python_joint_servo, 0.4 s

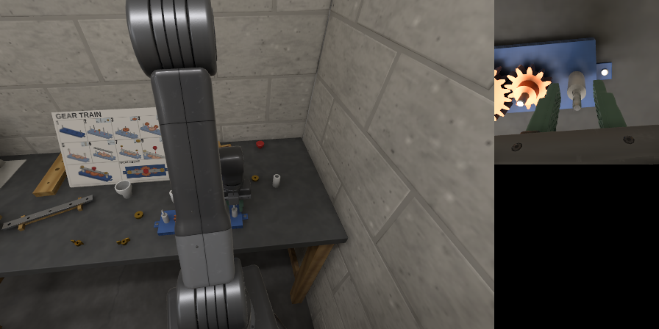R joints 8 33 119 0 28 3, 368 -107 60, 0 0 -100, -17 -98 0, 34. Torso joints 458. Base. Camera -88 -23 705, 70 -20 -69, -27 -96 0
arm.servo_j([0.132, 0.580, 2.075, -0.006, 0.487, 0.047])
arm.gripper.move(0.034)
torso.move(0.458)
base.move(0.000, 0.000, 0.000)

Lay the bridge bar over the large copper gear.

arm.servo_j([0.018, 0.407, 2.033, -0.004, 0.702, 0.066])
